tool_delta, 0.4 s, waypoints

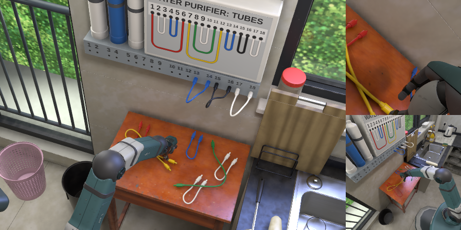R 52 1580 1064, 6 100 -4, 45 1 89, 12, tips 15 28 124, 16 66 125, 6 43 74. Base. Camera 1649, 3 78 63, 100 -4 0

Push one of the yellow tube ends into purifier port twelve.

R498487516499517525501t500500500i500500500m500500500 B500500500
